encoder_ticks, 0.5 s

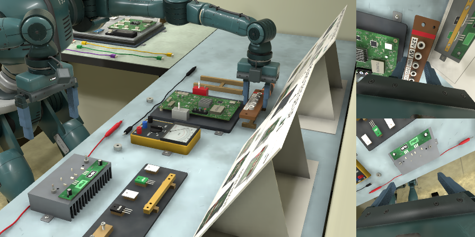R joints 106 55 -94 102 -79 97 -132, 451 -261 959, 0 0 -100, 0 -100 0, 110. L joints 91 22 -97 31 96 -87 -66, 644 302 854, 0 0 -100, 97 26 0, 45. Torso joints 295. Base. Camera 1192 -788 1413, -54 71 -46, 80 61 0
3259,2668,983,3211,1154,3157,548,110,3084,2301,945,2404,3142,1053,1296,45,295,0,0,2048

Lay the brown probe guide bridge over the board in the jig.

3257,2669,984,3212,1153,3157,549,110,3178,2470,936,2794,3160,1010,1515,36,296,0,0,2048
